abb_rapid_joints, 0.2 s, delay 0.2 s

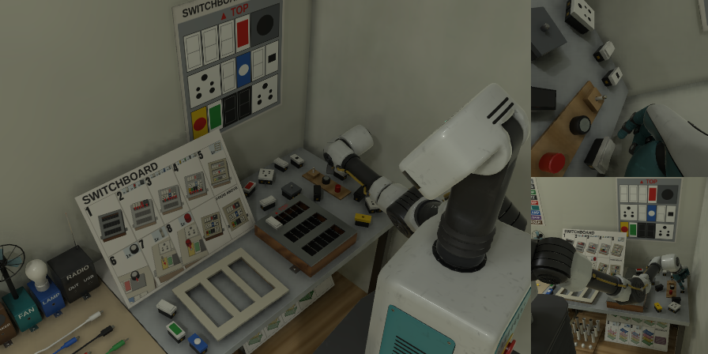R joints 35 33 51 8 -48 -14, 550 -623 51, -7 -45 -89, 99 -14 0, 36, tips 15 12 124, 15 81 125, 6 44 74, -10 40 66, -21 39 59. Torso joints 368. Base. Camera -114 526 1051, 50 -60 -63, -76 -65 0
MoveAbsJ [35.1,32.7,51.2,8.3,-48.2,-13.8], vmax, fine, tool0;
g_MoveTo 35.7;
Set_thumb [14.6,11.8,124.4];
Set_index [15.4,81.3,125.4];
Set_middle [6.2,43.7,74.0];
Set_ring [-10.2,40.0,65.9];
Set_little [-21.3,39.1,59.2];
Set_torso [368.2];
Set_base [0.0,0.0,0.0];

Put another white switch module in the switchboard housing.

MoveAbsJ [36.0,31.7,47.0,7.4,-44.8,-14.1], vmax, fine, tool0;
g_MoveTo 27.8;
Set_thumb [15.6,17.3,124.4];
Set_index [15.4,75.9,125.4];
Set_middle [6.2,43.7,73.6];
Set_ring [-10.2,40.0,66.1];
Set_little [-21.1,39.2,58.5];
Set_base [0.1,0.0,0.0];
